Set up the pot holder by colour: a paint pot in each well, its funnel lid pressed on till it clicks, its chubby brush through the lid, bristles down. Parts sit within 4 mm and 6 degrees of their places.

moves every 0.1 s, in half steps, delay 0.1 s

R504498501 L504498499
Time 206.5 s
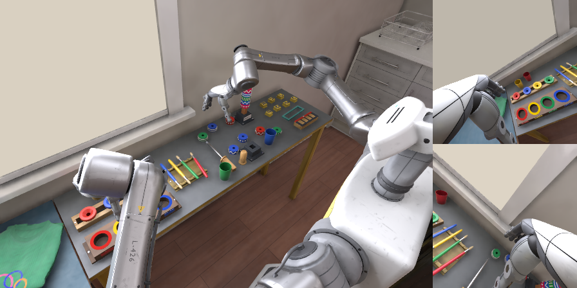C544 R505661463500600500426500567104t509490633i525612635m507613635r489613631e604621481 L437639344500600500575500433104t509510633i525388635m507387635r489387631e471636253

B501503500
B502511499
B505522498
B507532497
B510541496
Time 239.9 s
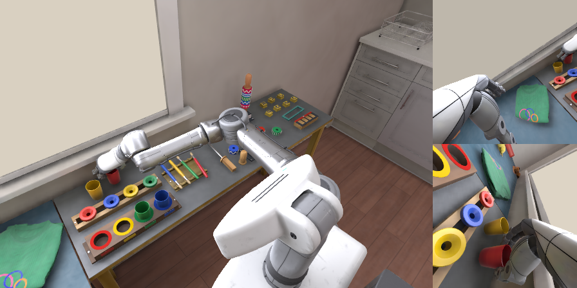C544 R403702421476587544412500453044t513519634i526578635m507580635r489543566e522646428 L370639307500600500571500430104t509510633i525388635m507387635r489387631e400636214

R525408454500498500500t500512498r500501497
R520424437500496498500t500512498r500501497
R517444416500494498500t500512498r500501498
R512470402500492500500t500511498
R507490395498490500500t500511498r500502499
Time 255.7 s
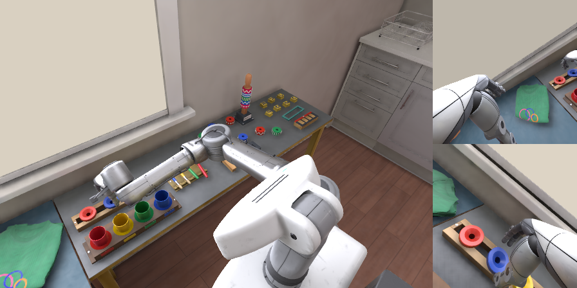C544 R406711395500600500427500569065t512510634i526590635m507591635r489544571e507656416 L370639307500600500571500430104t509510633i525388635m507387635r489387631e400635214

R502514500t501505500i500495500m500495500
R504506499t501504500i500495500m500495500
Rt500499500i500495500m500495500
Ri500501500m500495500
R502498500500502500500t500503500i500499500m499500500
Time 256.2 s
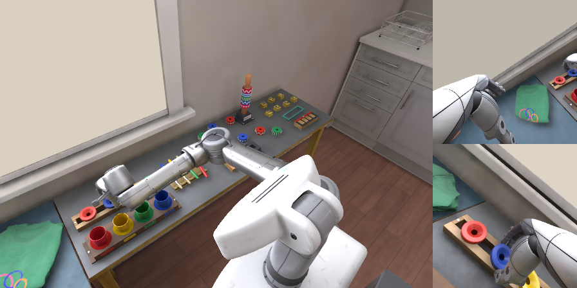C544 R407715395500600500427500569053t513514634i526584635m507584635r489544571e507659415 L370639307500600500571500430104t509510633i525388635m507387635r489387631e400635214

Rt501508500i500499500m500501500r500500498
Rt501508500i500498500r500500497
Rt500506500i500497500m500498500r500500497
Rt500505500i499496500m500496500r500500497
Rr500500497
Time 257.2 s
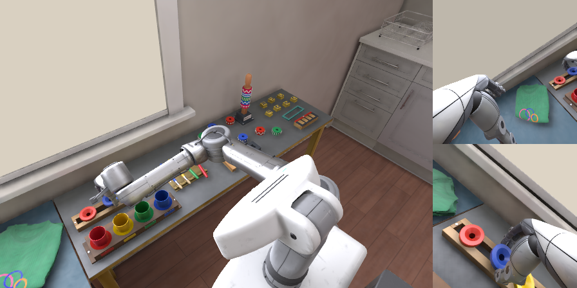C544 R406709395500600500428500569052t513515634i525583636m507583635r489544565e507656416 L370639307500600500571500430104t509510633i525388635m507387635r489387631e399636214

R518420500500492500500e511456517
R539444499500484500500e529470527
R560470499500474500500
R574484500500468500500
R582490500498466500500
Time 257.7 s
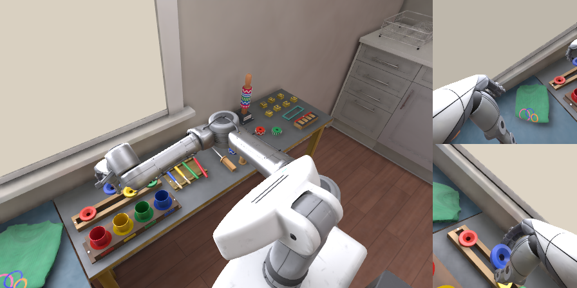C544 R414692395499600500420499560052t513515634i525583636m507583635r489544565e514646423 L370639306501600500571500430104t509510633i525388635m507387635r489387631e399636214

R584494498498464498500t500506499m500498500r500500499
R584496498498464498500
R584494498498464500500
R586494499498464500500t500505500e591482531
R584494498498464498500t500505500e585480523
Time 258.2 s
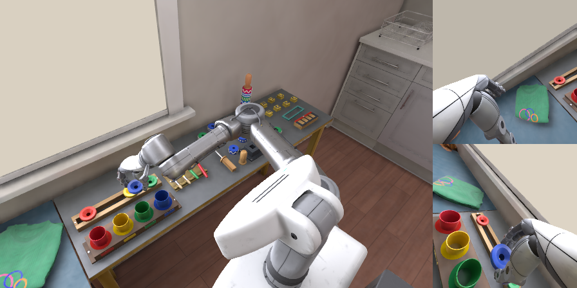C544 R436690394499600500405499530052t513516634i525583636m507584635r489544565e537645434 L370639307501600500571500430104t509510633i525388635m507387635r489387631e400636214

R579498497498466498500t500506500e582482518
R562514498498472500500t500506499i500497499e563498510
R545530500498480500500t499506499e544512504
R524532501500490500500t499505499
R510530500500496498500t499505500
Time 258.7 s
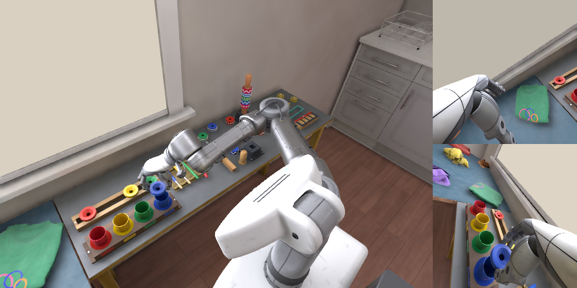C544 R454692394500600500400500503052t513516634i526583635m507584635r489544565e557643438 L370639307500600500571500430104t509510633i525388635m507387635r489387631e400635214

R504516499t499506500
Rt499506500
Rt499506499
Rt499506499
R502500500t499506499
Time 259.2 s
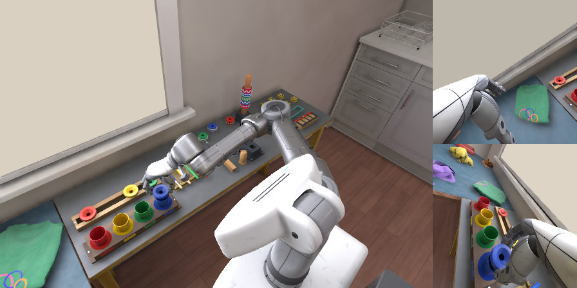C544 R455696394500600500400500501052t513515634i526583635m507584635r489544565e558645438 L370639307500600500571500430104t509510633i525388635m507387635r489387631e400635214

R502508500t499506499
R502514498502500500500t499506499
R502518498504500499500t499506500
R502518498504500499500t499506500
R502516498t499506500
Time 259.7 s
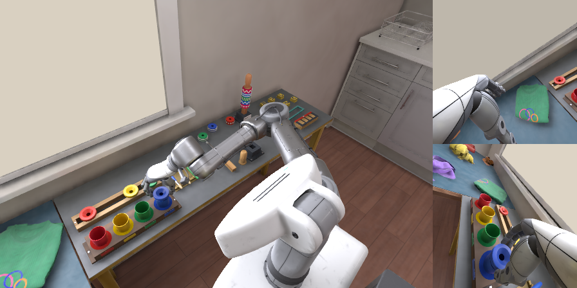C544 R455700394501600502400501501052t513515634i526583635m507584635r489544565e558647438 L370639307500600500571500430104t509510633i525388635m507387635r489387631e400635214

R504514499t499506499
R504510501t499506499
R502506500t499506499
Rt499506499
Rt499506500
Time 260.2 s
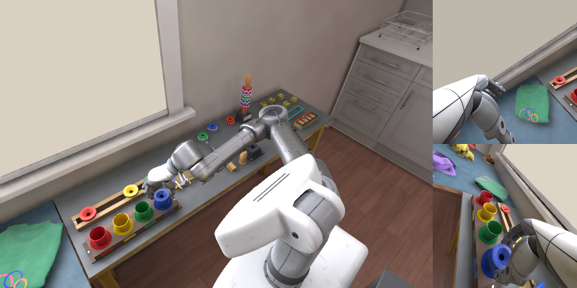C544 R455703394501600503400501501052t513515634i526583635m507584635r489544565e557650438 L370639307500600500571500430104t509510633i525388635m507387635r489387631e400635214

Rt499506500
Rt499506500
Rt499504500i500498500m500498500
Rt500501500i500499500m500499500
Rt500500499i500501500m500501500
Rt500499500
Ri500501500m500501500
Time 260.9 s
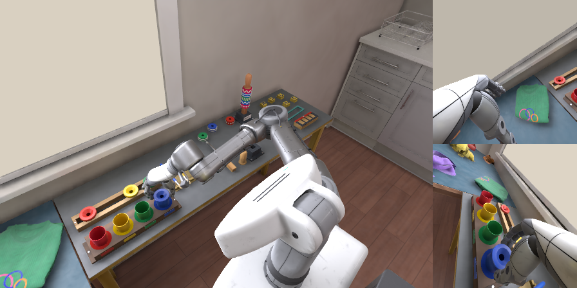C544 R455703394501600503400501501053t513514634i526584635m507584636r489544565e557650438 L370639307500600500571500430104t509510633i525388635m507387635r489387631e400635214

Rt500499500i500501500m500501500
Rt500497500i500503500m500503500
Rt499494500i500508500m500508500r500500502
Rt499492500i500510500m500510500r500499504
Rt499495500r500499505
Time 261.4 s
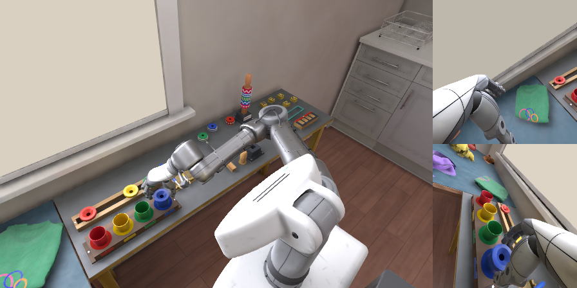C544 R455703394501600503400501501065t512509634i526590635m507590636r489544566e557650438 L370639307500600500571500430104t509510633i525388635m507387635r489387631e400635214

Rr500499504
hold
hold
R504488499r500500501
R504474499
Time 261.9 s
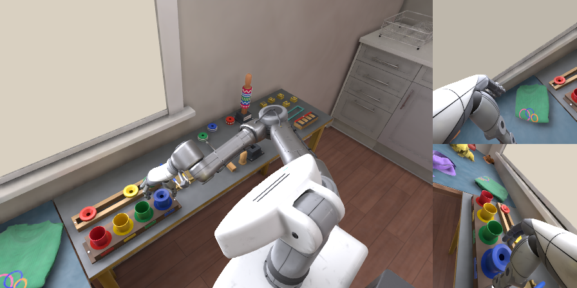C544 R455703394501600503400501501074t511506634i526595635m507596635r490543571e557650438 L370639307500600500571500430104t509510633i525388635m507387635r489387631e400635214

R502456500
R502448502500502500500
R495460511500508500500
R489480520500516500500
R483492531500524502500
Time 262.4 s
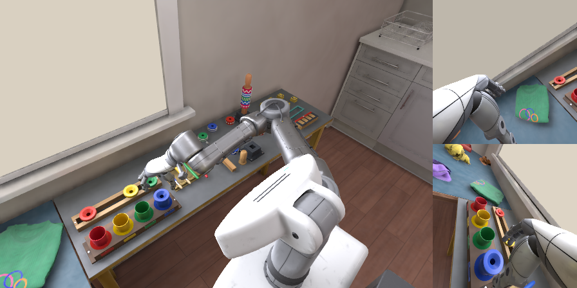C544 R454692395501600502400501506074t511506634i526595635m507596635r490543571e557643438 L370639306500600500571500430104t509510633i525388635m507387635r489387631e400635214

R477496538500532502500
R476498542500534502500e478504497
R476498542500534502500
R476498542500536500500
R474498541500536500500
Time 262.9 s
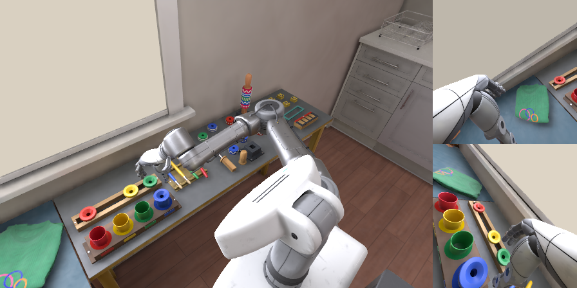C544 R448692406501600501406500535074t511506634i526595635m507596635r490543571e552644438 L370639307500600500571500430104t509510633i525388635m507387635r489387631e400636214

R474500541500534502500
R476502542500534502500
R477516538502532502500
R480534534502530502500
R486554526500520500500e481530492
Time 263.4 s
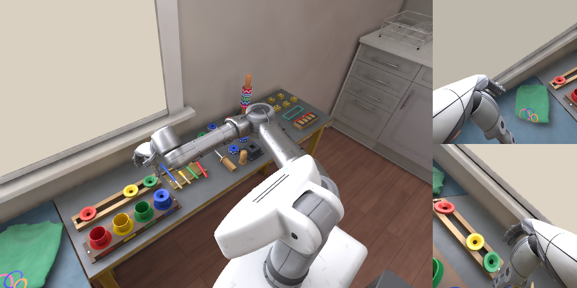C544 R440695417500600500423500563074t511506634i526595635m507596635r490543571e544647436 L370639307500600500571500430104t509510633i525388635m507387635r489387631e400636214

R493564513500510500500
R501552506502506502500
R504532501502502502500
R504514499
R502504498
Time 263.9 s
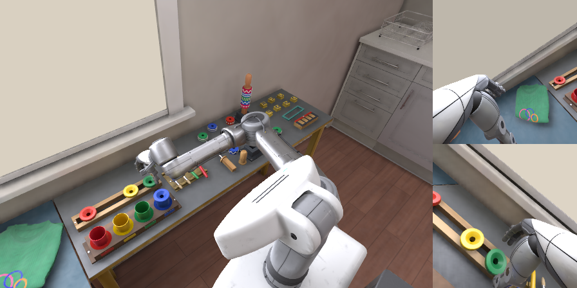C544 R439708420500600500428500569074t511506634i526595635m507596635r490543571e542655434 L370639307500600500571500430104t509510633i525388635m507387635r489387631e399636214

hold
hold
R502502500t500501500i500497500m500498500
R502510500t501505500i500494500m500495500
R502522500
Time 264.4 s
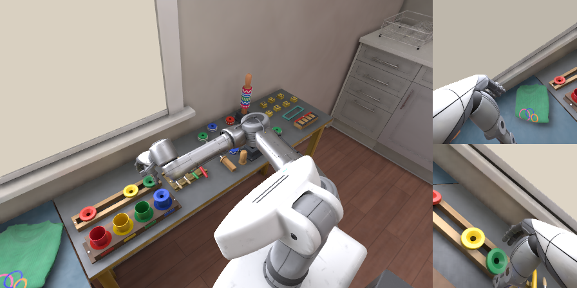C544 R438709420500600500428500569072t511506634i526594635m507595635r490543571e542656434 L370639307500600500571500430104t509510633i525388635m507387635r489387631e399636214

R502528500t501504500i500494500m500495500
R504524501t501504500i500495500m500495500
R504516501t501504500i500495500m500495500
R502508498t501504500i500495500m500495500
Rt501504500i500495500m500495500
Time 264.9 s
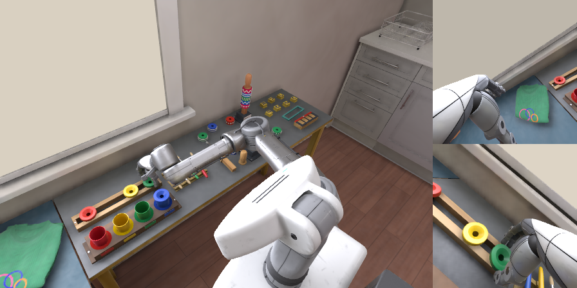C544 R438715420500600500428500569056t512513634i526585635m507586636r490543571e542660433 L370639307500600500571500430104t509510633i525388635m507387635r489387631e399636214

Rt501504500i500495500m500495500
Rt500501500i500499500m500499500
Rt500505500i499498500m500498499r500501498
Rt500505500r500500497
R504498499t500506500i500497500m500497499r500500497
R504488501t500505500i500496500m500496500r500500497
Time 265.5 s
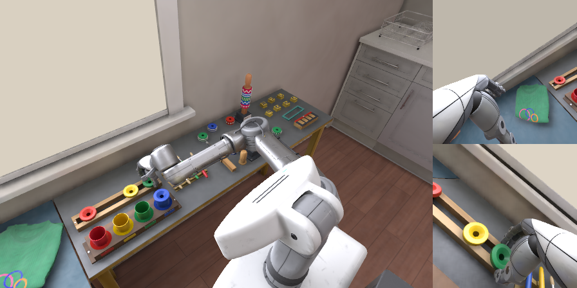C544 R438715420500600500428500569052t513515634i526584635m507584635r490544569e542660433 L370639307500600500571500430104t509510633i525388635m507387635r489387631e399636214

R502472500t500505500r500500497
R502446500t500505499r500501497e493466505
R502422498t500506499m500498499e494448509
R502416492500498500500
R502422480
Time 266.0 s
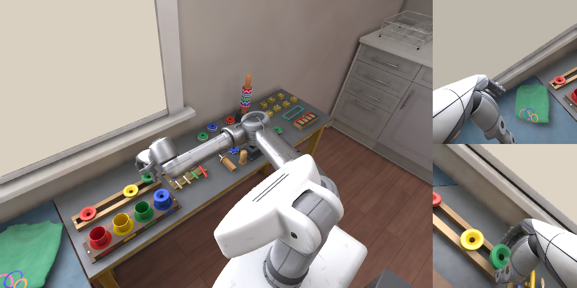C544 R438704420500600500428500569052t513515634i526583636m507583636r490544565e542653434 L370639307500600500571500430104t509510633i525388635m507387635r489387631e400636214

R504442456500492500500
R506464430500488500500
R506480409500484500500
R506486399500482500500e464498488
R506490399500484500500e462494487
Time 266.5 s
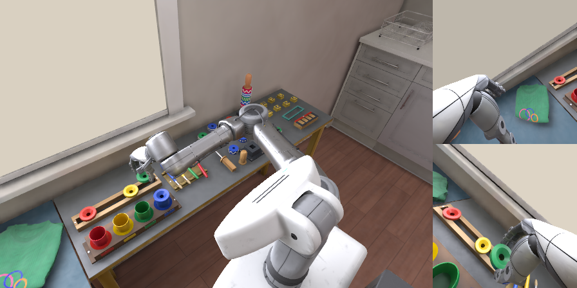C544 R439691405499600500422499563051t513515634i526583636m507583635r490544565e537647434 L370639307500600500571500430104t509510633i525388635m507387635r489387631e399636214

R507494405498484500500e460500485
R506510426498486500500
R505524450500492500500t500505500
R504530474500496500500
R504528491
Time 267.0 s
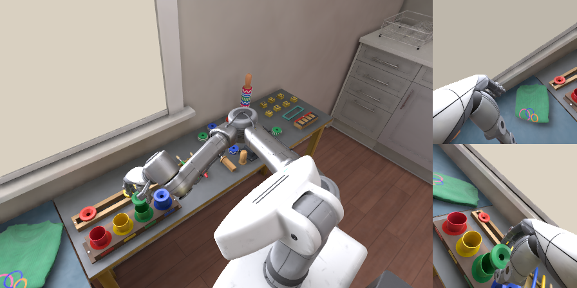C544 R440692383499600501415499552052t513515634i526583636m507583635r490544565e528649430 L370639306500600500571500430104t509510633i525388635m507387635r489387631e399636214

R502516498498498500500
hold
Rt500506499
Rt500506499
Rt500505499
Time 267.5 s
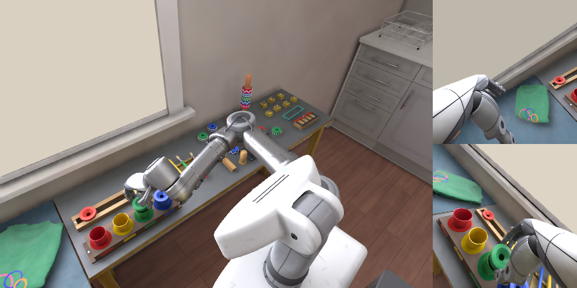C544 R440696382500600500414500551052t513515634i526583636m507583635r490544565e528652430 L370639307500600500571500430104t509510633i525388635m507387635r489387631e399636214

R504506501498500502500t500505500
R504514501495500503500t500505500m500498500
R504518501495500503500t500506500
R504518501495500503500t500506500
R502516500t500506500
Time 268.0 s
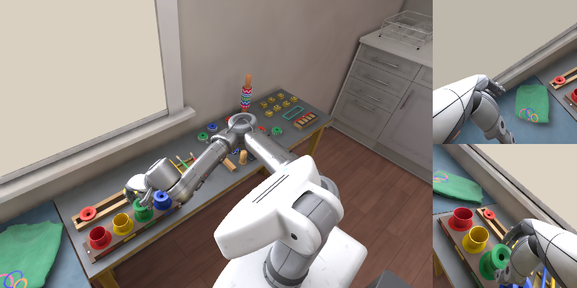C544 R440699382498600497414500551052t513515634i526583636m507583635r490544565e530654430 L370639307500600500571500430104t509510633i525388635m507387635r489387631e399636214

R502514500t500506499
R502510500t500506499
R502506500t499505499
Rt499505500
Rt499505500
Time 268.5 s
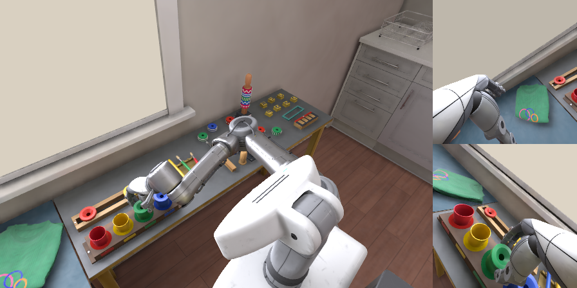C544 R440703382498600496414500551052t513515634i526583636m507583636r490544565e531657430 L370639307500600500571500430104t509510633i525388635m507387635r489387631e400636214

Rt499506500
Rt499506499
Rt500504500i500498500
Rt500501500i500499500m500499500
Rt500499500i500501500m500501500
hold
Rt500499500i500501500m500501500
Rt500499500i500501500m500502500
Rt500497500i500503500m500503500
Rt499494500i500508500m500508500r500500502
Rt499492500i500511500m500510500r500499504
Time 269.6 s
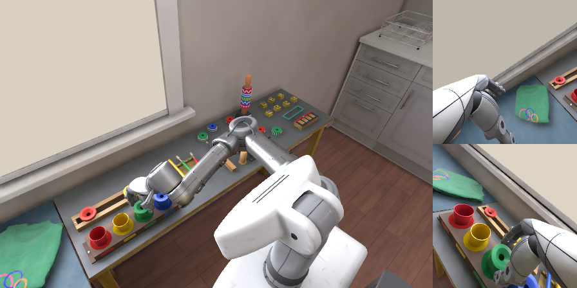C544 R440703382498600496414500551059t512512634i526586636m507587636r490544565e531657430 L370639307500600500571500430104t509510633i525388635m507387635r489387631e399636214

Rr500499505
Rt500498500
Rr500500502
R504496499
R504486499r500500501
R502472500
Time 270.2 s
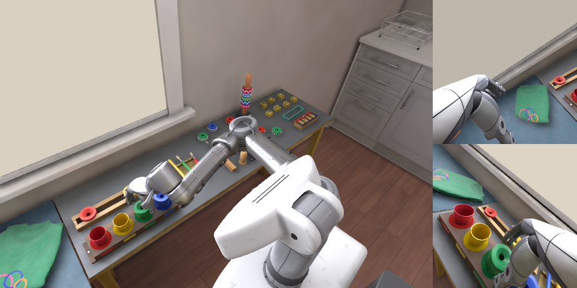C544 R440703382498600496414500551074t511506634i526596636m507596636r490544570e531657430 L370639307500600500571500430104t509510633i525388635m507387635r489387631e399636214

R502456502e495466505
R499446506500502500500
R487460522500506498500
R474482541500510498500
R457494562502516498500
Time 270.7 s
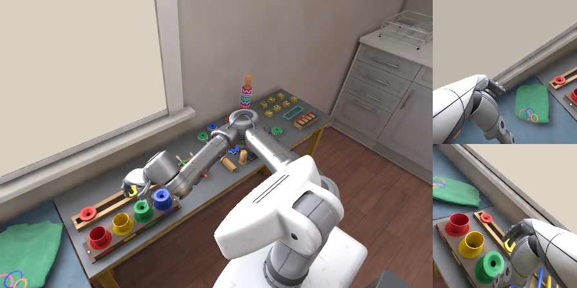C544 R439693384498600496415500553074t511506634i526596636m507596636r490543571e530650431 L370639306500600500571500430104t509510633i525388635m507387635r489387631e400636214

R448500578504520499500
R445514580504520499500e472496488
R451530571504520499500
R466550552504514501500
R483564531504508501500
